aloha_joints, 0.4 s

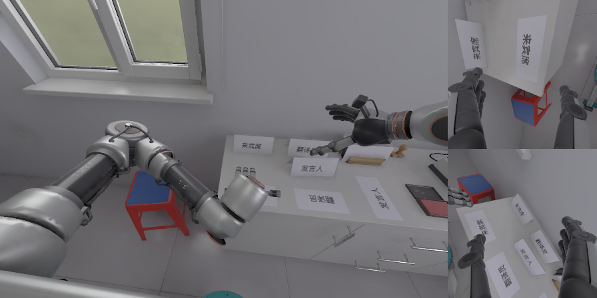R joints 38 53 -12 118 -104 79 -123, 550 -245 332, 59 51 -62, 80 -43 41, 126, tips 0 -75 145, 23 74 147, 0 74 147, -23 74 147. L joints 76 12 -106 134 38 -103 121, 438 -23 139, 55 -4 -83, -83 0 -55, 126, tips 0 76 145, 23 -74 147, 0 -74 147, -23 -74 147. Torso joints 646. Base. Camera 130 10 648, 70 8 -71, 12 -99 0
[1.327, 0.205, -1.851, 2.335, 0.661, -1.798, 2.118, 1.00, 0.000, 0.076, 0.145, 0.023, -0.074, 0.147, 0.000, -0.074, 0.147, -0.023, -0.074, 0.147, 0.660, 0.922, -0.204, 2.068, -1.810, 1.373, -2.140, 1.00, 0.000, -0.075, 0.145, 0.023, 0.074, 0.147, 0.000, 0.074, 0.147, -0.023, 0.074, 0.147, 0.646, 0.000, 0.000, 0.000]

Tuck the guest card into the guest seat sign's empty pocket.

[1.355, 0.194, -1.866, 2.335, 0.698, -1.823, 2.148, 1.00, 0.000, 0.076, 0.145, 0.023, -0.074, 0.147, 0.000, -0.074, 0.147, -0.023, -0.074, 0.147, 0.664, 0.923, -0.204, 2.067, -1.808, 1.375, -2.139, 1.00, 0.000, -0.075, 0.145, 0.023, 0.074, 0.147, 0.000, 0.074, 0.147, -0.023, 0.074, 0.147, 0.644, 0.000, 0.000, 0.000]
